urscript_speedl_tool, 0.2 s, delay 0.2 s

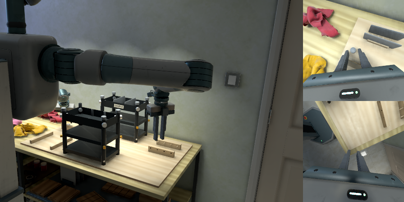R 60 495 1182, 0 100 1, 87 0 49, 25. L -581 672 1827, -4 87 49, 100 0 8, 38. Base. Camera 1511, 1 26 97, 100 -5 0

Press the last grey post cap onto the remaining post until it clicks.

speedl(in_tool([0.000, 0.000, 0.000, 0.00, 0.00, 0.00]), a=5) # right
rq_move(204) # right
speedl(in_tool([-0.002, -0.001, 0.000, 0.00, 0.00, 0.00]), a=5) # left
rq_move(180) # left
set_base([0.000, 0.000, 0.00])
